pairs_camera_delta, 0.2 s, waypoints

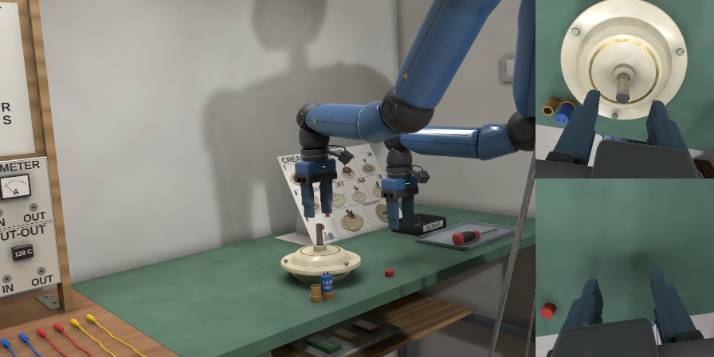R 352 117 1505, 6 99 14, 78 -13 61, 48. L 122 77 1382, 7 99 13, 78 -14 62, 48. Base. Camera 438, -6 -99 -14

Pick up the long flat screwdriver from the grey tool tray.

R: position x=+0 y=+0 z=+1 | L: position x=+0 y=+0 z=+0 | base forward=+0 left=+0 turn_left=+0.0
